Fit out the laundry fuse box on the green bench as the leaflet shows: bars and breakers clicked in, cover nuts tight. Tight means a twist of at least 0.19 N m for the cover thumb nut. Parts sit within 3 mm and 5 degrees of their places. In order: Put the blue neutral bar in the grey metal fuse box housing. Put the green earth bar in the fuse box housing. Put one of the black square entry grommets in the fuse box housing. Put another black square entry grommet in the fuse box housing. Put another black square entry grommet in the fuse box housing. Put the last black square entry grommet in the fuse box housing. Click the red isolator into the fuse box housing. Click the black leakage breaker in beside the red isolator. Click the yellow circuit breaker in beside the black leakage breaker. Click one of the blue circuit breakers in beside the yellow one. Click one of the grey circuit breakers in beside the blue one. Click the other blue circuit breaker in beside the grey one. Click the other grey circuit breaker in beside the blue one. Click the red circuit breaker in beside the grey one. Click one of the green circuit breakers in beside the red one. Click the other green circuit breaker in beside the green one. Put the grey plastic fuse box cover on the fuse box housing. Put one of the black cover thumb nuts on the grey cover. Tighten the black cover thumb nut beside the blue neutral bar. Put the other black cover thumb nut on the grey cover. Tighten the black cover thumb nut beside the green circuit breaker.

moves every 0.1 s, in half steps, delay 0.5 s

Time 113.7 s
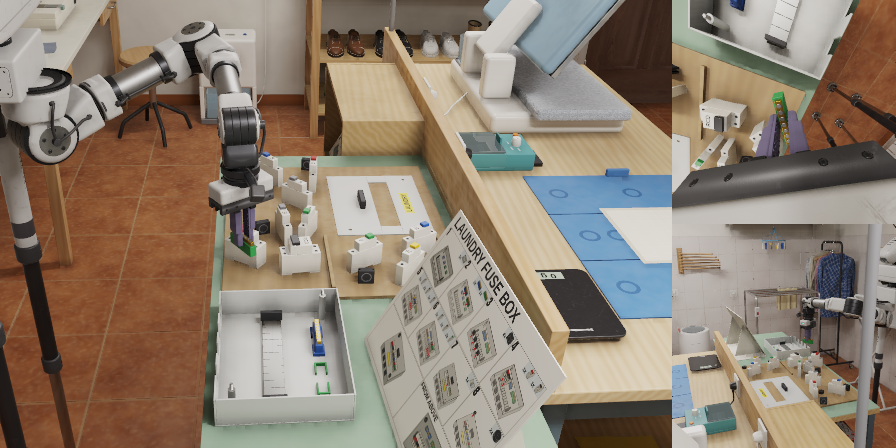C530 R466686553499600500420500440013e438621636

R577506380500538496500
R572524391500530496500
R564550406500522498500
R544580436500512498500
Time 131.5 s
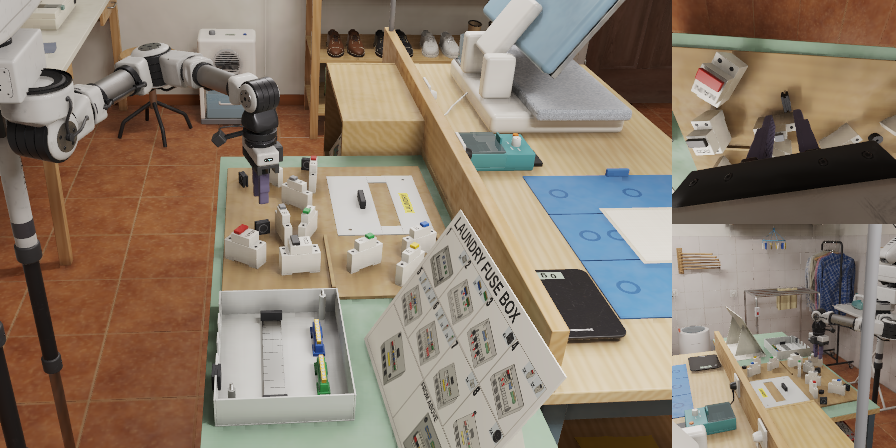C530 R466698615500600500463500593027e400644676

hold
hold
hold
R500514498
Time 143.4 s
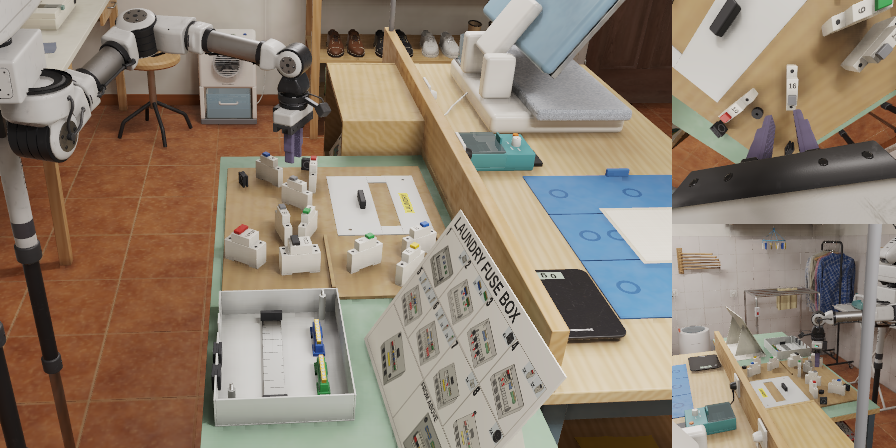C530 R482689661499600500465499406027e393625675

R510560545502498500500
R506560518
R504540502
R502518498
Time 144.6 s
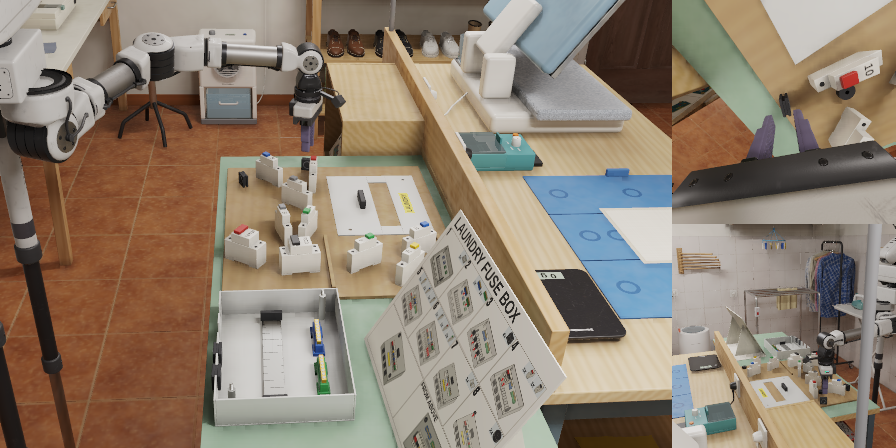C530 R488703698500600500477500403027e401637675

R502544496
R502536498
R500524500
R500512502
hold
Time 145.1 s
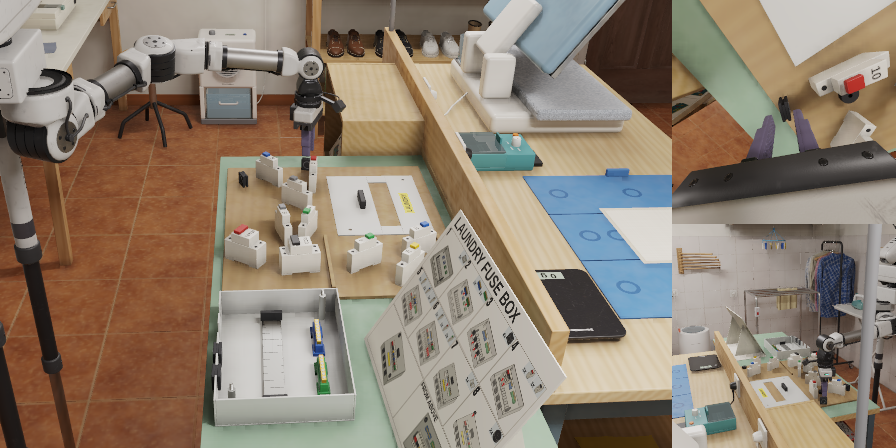C530 R489708697500600500477500403027e402640675

hold
hold
R500500500500498500473
hold
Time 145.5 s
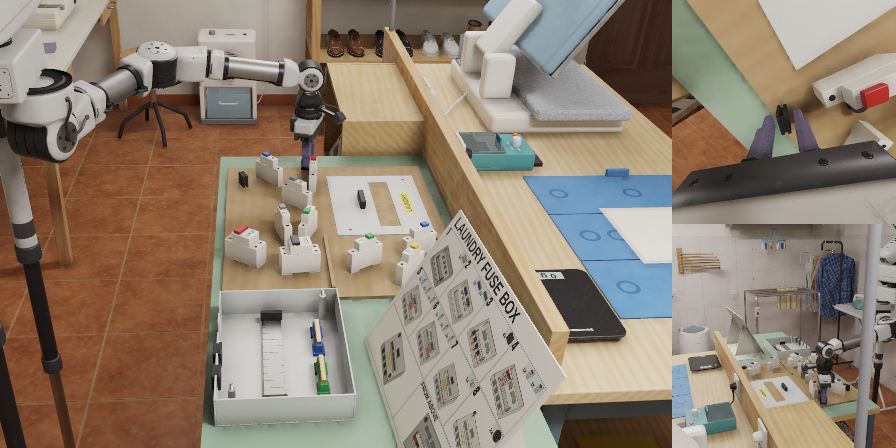C530 R489713697500600500477500403027e402643675

hold
hold
hold
hold
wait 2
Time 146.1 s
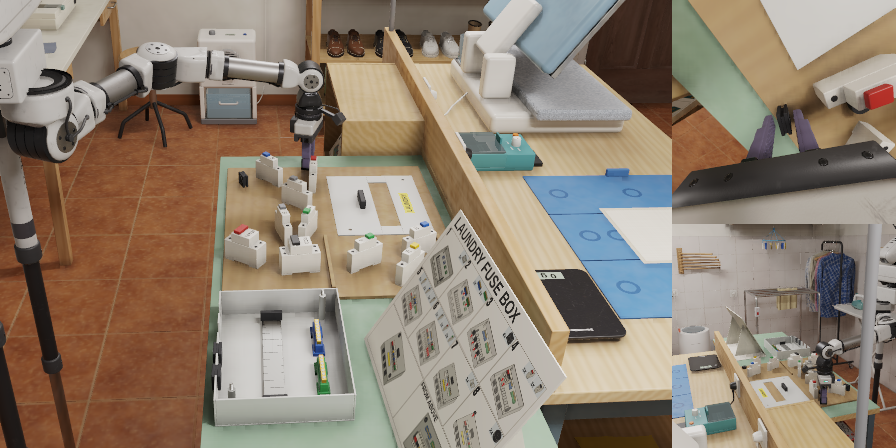C530 R489714697500600500478500402019e402643675

R500486500
R500466500
R500430498
R498404496
R497394486500502500500
R493404470
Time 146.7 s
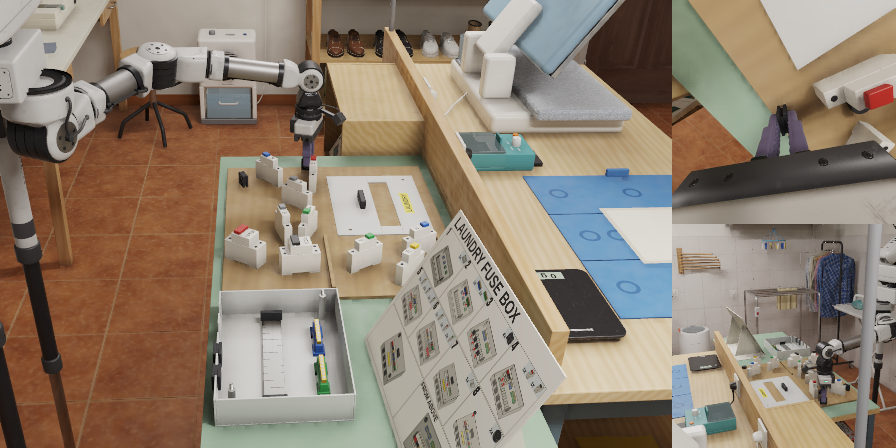C530 R489713697500600500478500402012e402642675

R490434437500504500500
R483468403500508502500
R479490379500512502500
R476498368500516504500
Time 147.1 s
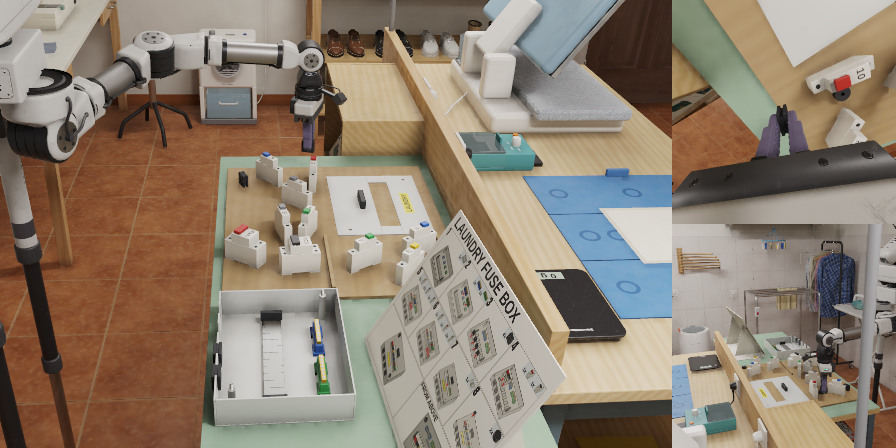C530 R488695696500600500478500403012e401633674

R473502364500522504500
R475502362501526506500
R475504362501530506500
R475502360501532506500
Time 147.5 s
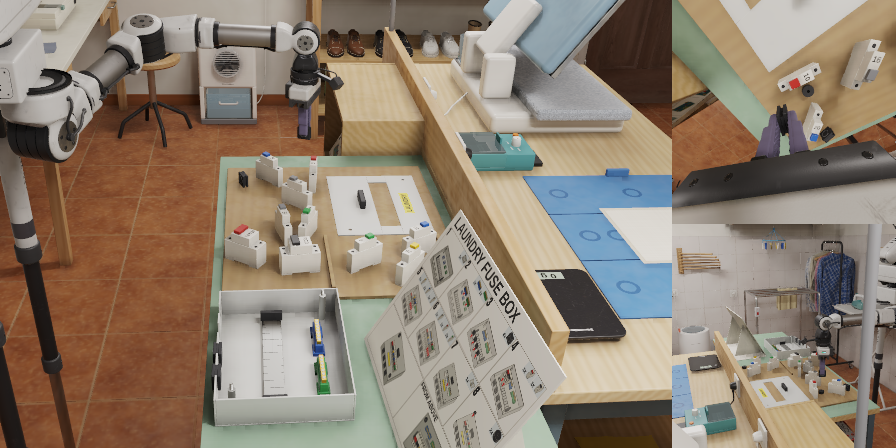C530 R485686678500600501472501404012e395625674

R473502362501534506500
R473502362501534506500e545508484
R475502364503536506500e558524481
R475502364503536506500e565516470
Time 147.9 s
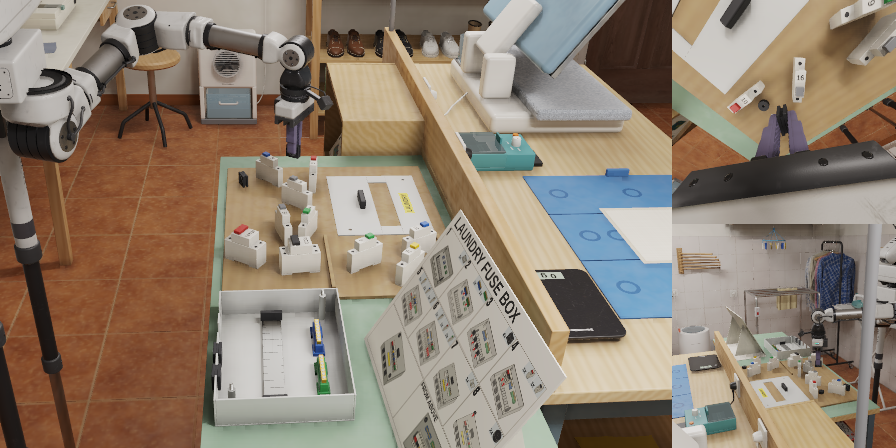C530 R480686650497600503456501410012e395621673

R475500364505534506500e568498458
R475498364504534504500
R475500364504534504500
R475500366502536504500
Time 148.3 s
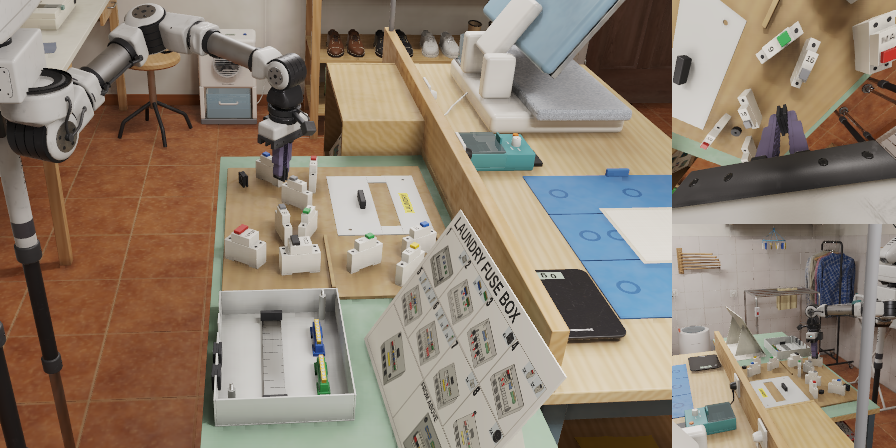C530 R475686621494600506435500424012e404622669

R475500366504536504500
R477500366504534502500
R477500364504532502500
R477500364502532502500
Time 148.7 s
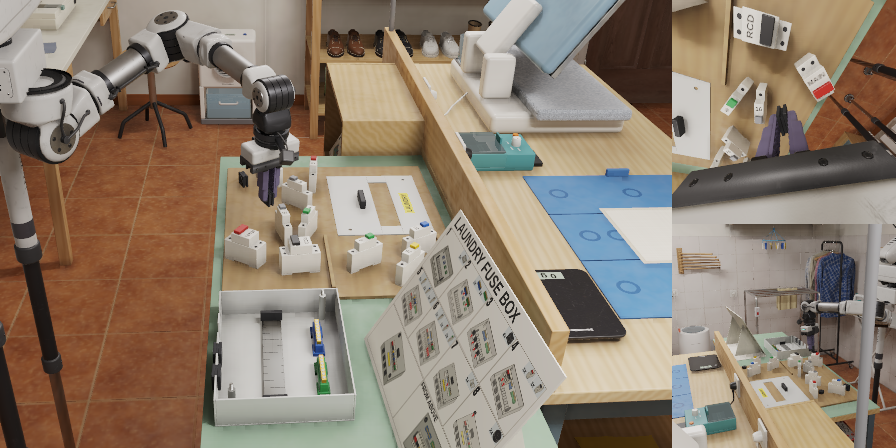C530 R469686593493599511418500443012e419620658

R475500364504530502500
R475500366504526502500
R475500366502520500500
R478504367500516500500
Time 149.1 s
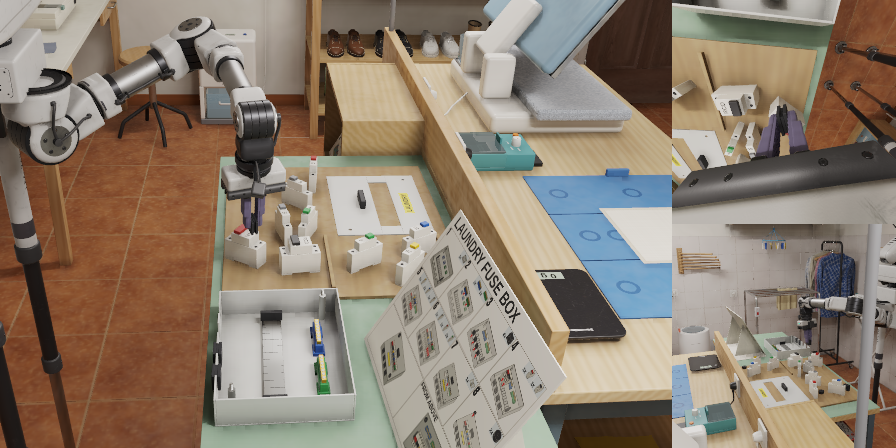C530 R465686565494599516406500465012e435619639

R481522383500512500500
R483544405500508500500
R490558441
R495558472
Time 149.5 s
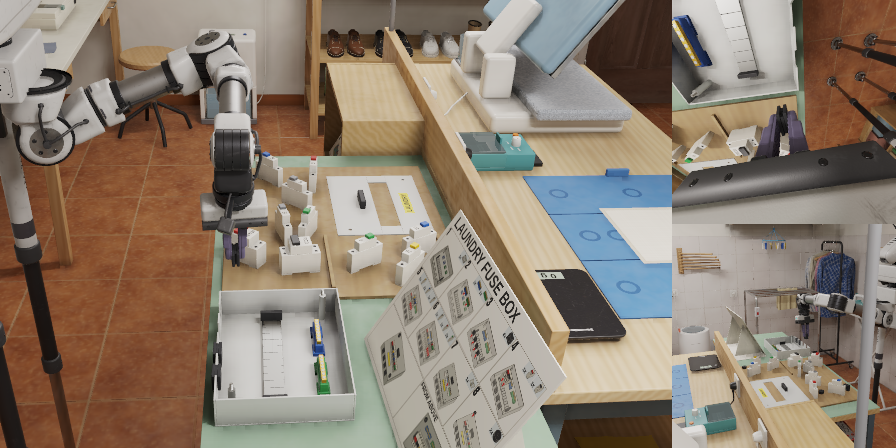C530 R459686537497598520401500483012e446619613

R499538492
R500516498
hold
hold
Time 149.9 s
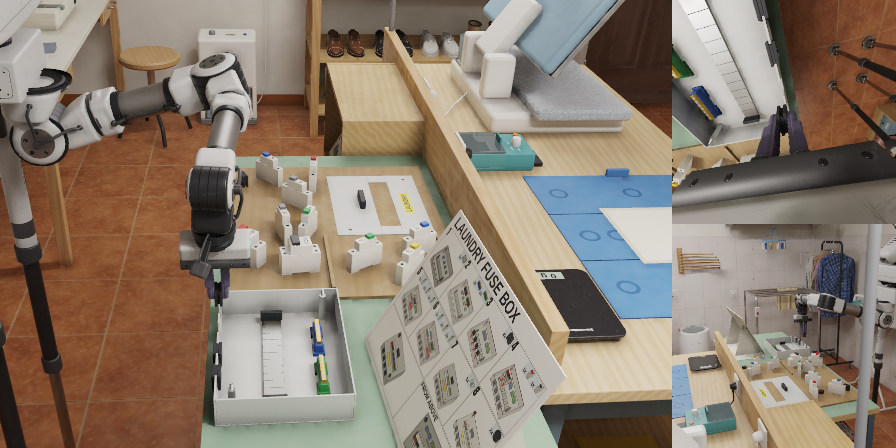C530 R456692517498598521401500490012e450622596

hold
hold
hold
R502506500502502502500
